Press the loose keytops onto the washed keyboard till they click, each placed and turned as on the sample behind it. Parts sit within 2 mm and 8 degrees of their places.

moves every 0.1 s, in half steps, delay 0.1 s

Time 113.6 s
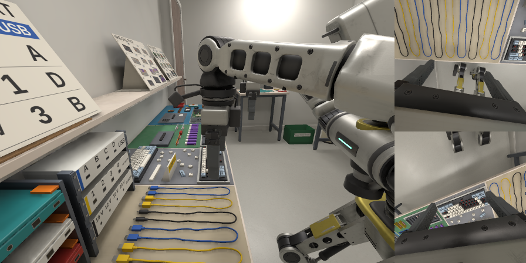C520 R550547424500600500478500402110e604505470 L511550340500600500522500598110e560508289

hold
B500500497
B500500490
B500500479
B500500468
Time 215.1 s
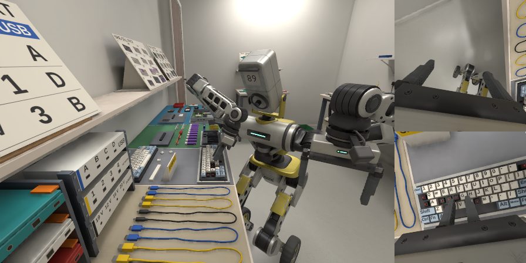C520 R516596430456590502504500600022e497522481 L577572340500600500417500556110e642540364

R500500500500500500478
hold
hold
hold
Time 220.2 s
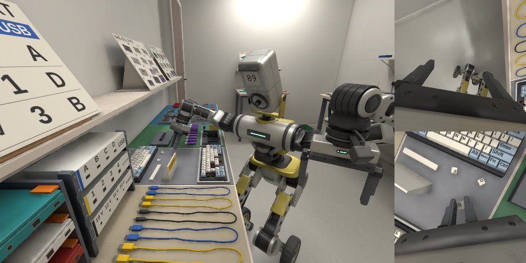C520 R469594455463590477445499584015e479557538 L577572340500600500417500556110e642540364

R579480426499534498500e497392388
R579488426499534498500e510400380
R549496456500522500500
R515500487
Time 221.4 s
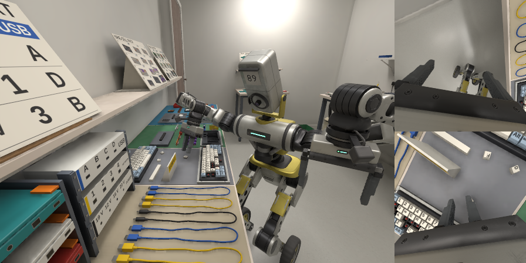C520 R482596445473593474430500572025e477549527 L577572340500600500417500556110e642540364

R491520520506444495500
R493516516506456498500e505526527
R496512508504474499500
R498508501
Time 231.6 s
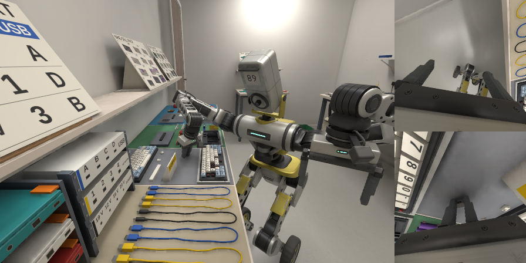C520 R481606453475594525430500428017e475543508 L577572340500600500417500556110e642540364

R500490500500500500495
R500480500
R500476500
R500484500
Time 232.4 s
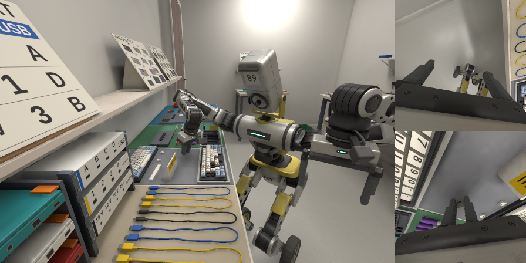C520 R481601453475594525430500428017e475542509 L577572340500600500417500556110e642540364

R498498501487500487500
R498498504482500481500
R498498501477500475500
R505500493473500471500
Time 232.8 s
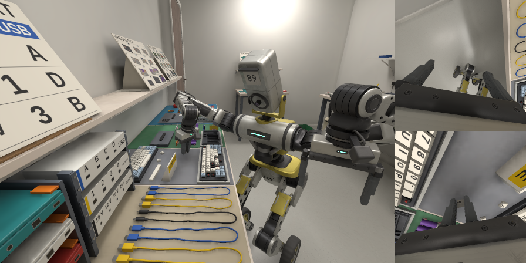C520 R481601454485598514430500428017e475546515 L577572340500600500417500556110e642540364

R513500487469500469500e500536550
R513498487466500466500e504540554
R509498492464500463500e506550560
R503498497462500461500
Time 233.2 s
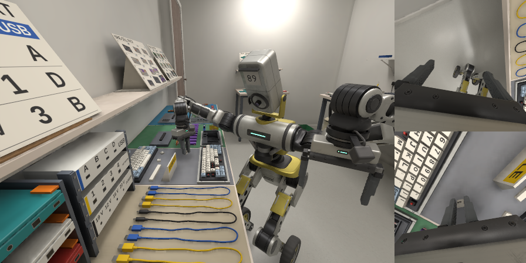C520 R483600452511599490430500428017e474554527 L577572340500600501417500556110e642540364

R497498503462500461500
R494500505462500461500
R494500505464500463500
R495500504465500464500
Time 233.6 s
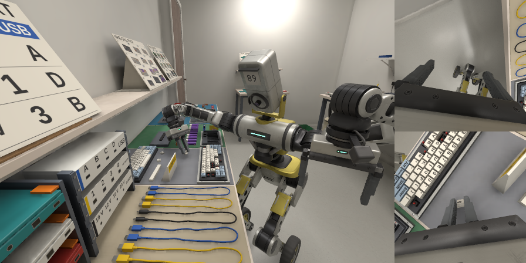C520 R482600452539584462430500428017e477567540 L577572340500600500417500556110e642540364

R495502504467500467500
R495502504471500472500
R495502504475500474500
R495502504481500480500
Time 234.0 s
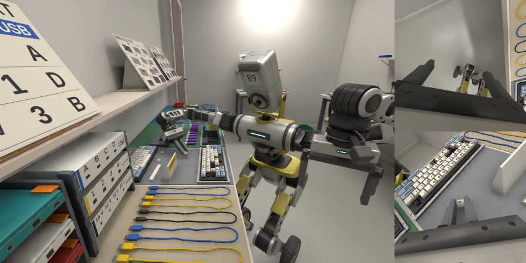C520 R481600453556562445430500428017e481575547 L577572340500600500417500556110e642540364

R497504503486500486500
R501512502492500491500
R501520502
R500518500500500500500
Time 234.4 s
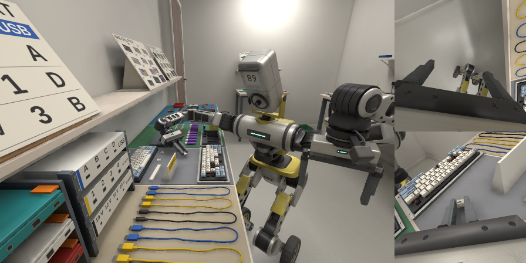C520 R481603454562550440430500428017e483577549 L577572340500600500417500556110e642540364

R500512500
R500506500
R500502500500500500510
hold
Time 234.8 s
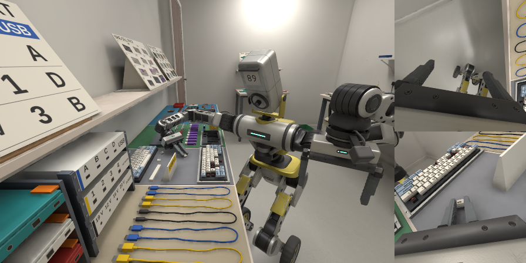C520 R481604454562550440430500428017e483577549 L577572340500600500417500556110e642540364

hold
hold
R500498500
R500488500
R500476500
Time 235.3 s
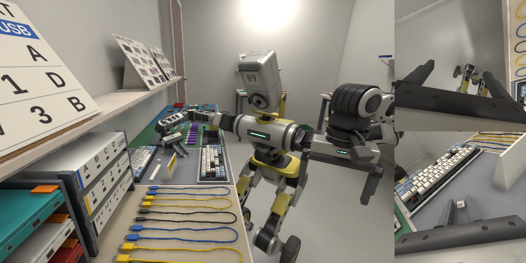C520 R481604454562550440430500428027e483577549 L577572340500600500417500556110e642540364

R500472500
R500476500
R500486500
hold
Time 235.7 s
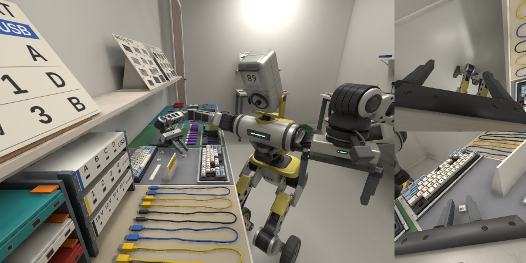C520 R481599454562550440430500428027e483577549 L577572340500600500417500556110e642540364

hold
R500500500508500509500
R502502499517500517500
R503502497525500524500
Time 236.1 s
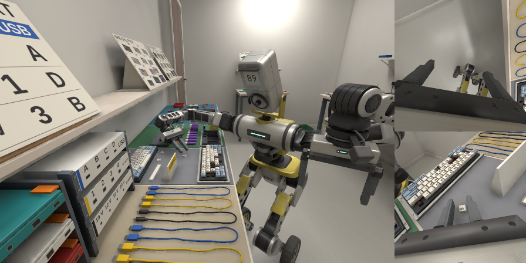C520 R481599453558558443430500428027e482576548 L577572340500600500417500556110e642540364

R502502499529500528500
R502502499530500533500e485468473
R502504499533500533500
R502504499531500531500
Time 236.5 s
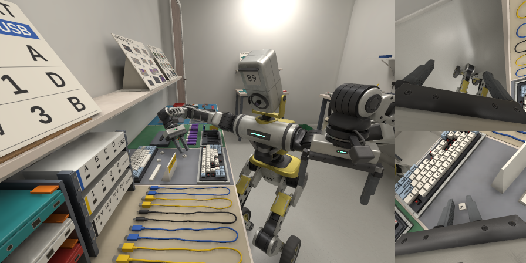C520 R481599453542581459430500428027e479570543 L577572340500600500417500556110e642540364

R502504499527500529500
R502502499525498526500
R500502500519498520500
R500506500510500509500
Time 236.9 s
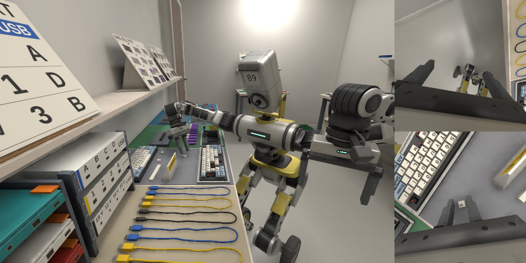C520 R481600453526593475431500428027e476564538 L577572340500600500417500556110e642540364

R500508500
R500506500500500500500
hold
hold
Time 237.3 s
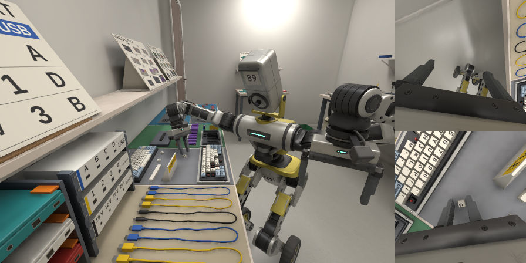C520 R481601453523595477431500428027e476563536 L577572340500600500417500556110e642540364

R500510500
R500520500
R501520502
R501516502
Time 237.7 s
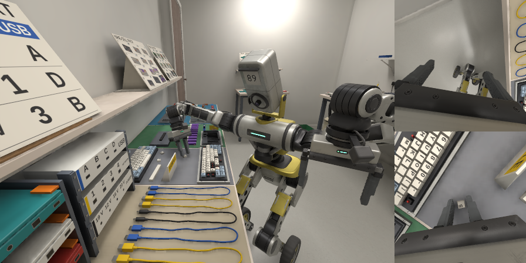C520 R481604453523595477431500428027e476564536 L577572340500600500417500556110e642540364

hold
R500502500500498500488
hold
R499500498500500500500
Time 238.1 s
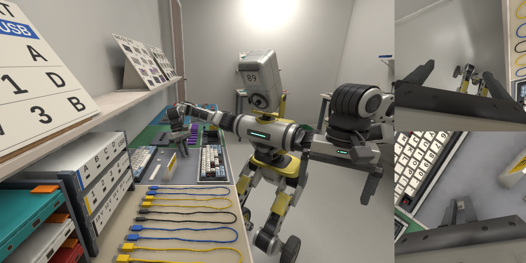C520 R482605453524595478431500427017e476565537 L577572340500600500417500556110e642540364

R499500498500500500497
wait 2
R500498500
R500488500
R502476499500498500500
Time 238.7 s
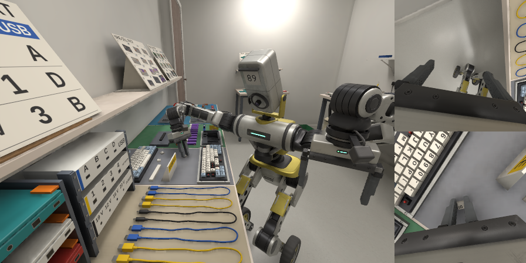C520 R481605453524595478431500427017e475564536 L577572340500600500417500556110e642540364

R504472499500484500500
R509474495500464500500e495476478
R518476487500446500500e491468461
R529476479500432500500e486466446
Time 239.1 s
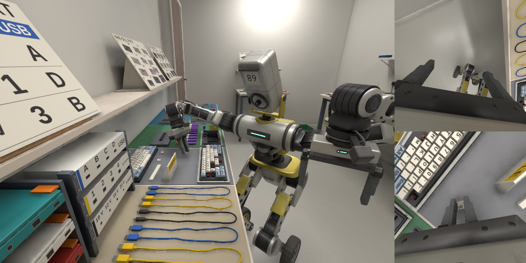C520 R483599452527595482446500416017e474559531 L577572340500600500417500556110e642540364

R537480469500422500500e484464428
R543482461500414500500e487462412
R548482455500408500500
R550484451500406500500
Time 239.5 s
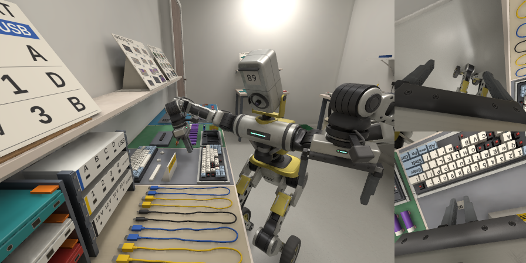C520 R491595445532595502505500400017e471552512 L577572340500600500417500556110e642540364

R550488448500406500500
R549492446500408500500e514478389
R546494446500408500500e523482393
R545496447499410498500e527488402
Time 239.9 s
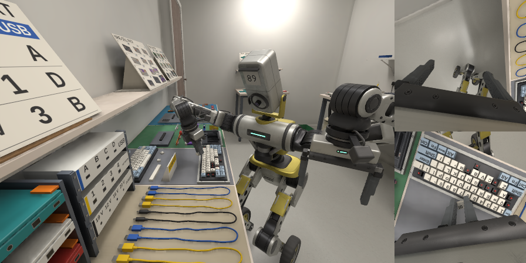C520 R502592433523595523570501428017e474547487 L577572340500600500417500556110e642540364

R540502451499418498500e536480415
R535506458498428501500e538482430
R527510464498440501500e529494444
R521514472499454498500
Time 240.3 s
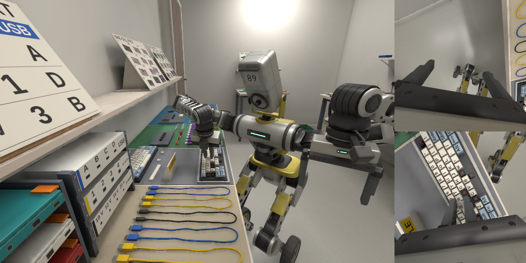C520 R510592424508595532597500475017e480544474 L577572340500600500417500556110e642540364

R510516484499476498500
R502514496
R500508500500500500500
hold
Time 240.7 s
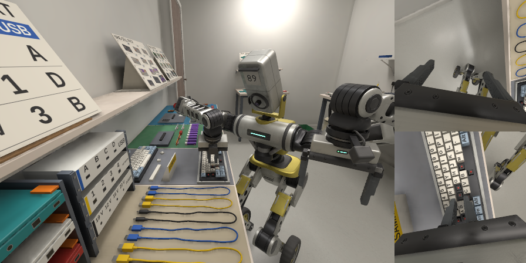C520 R513596420501595532600500496017e482546468 L577572340500600500417500556110e642540364

hold
hold
R500508503
R498516504
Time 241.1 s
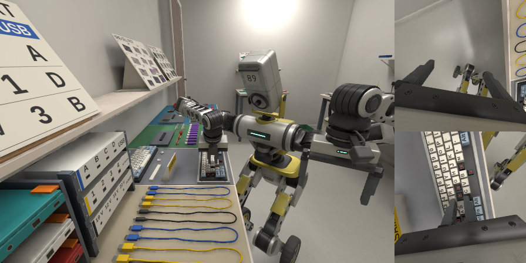C520 R513596420501595532600500496017e482546468 L577572340500600500417500556110e642540364

R498516501
R500512500
R500506500
R500502500500498500505
